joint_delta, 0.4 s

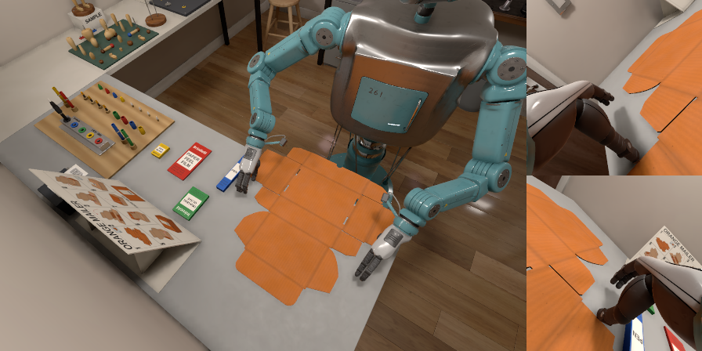R joints 10 53 -18 117 15 -48 44, 517 -329 25, 29 1 -96, 96 1 29, 55, tips 15 12 124, 21 82 126, 4 82 125. L joints 37 23 -38 100 11 -57 28, 599 119 29, 28 -8 -96, -92 26 -29, 96, tips 15 12 123, 21 -106 124, 4 -106 125. Torso joints 240. Base. Camera 930 -13 853, -47 -29 -83, -46 89 -5

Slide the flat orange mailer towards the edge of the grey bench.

R567526490459639514471477t500511501i500487500m500487500 L525524485539546479454500t500501500
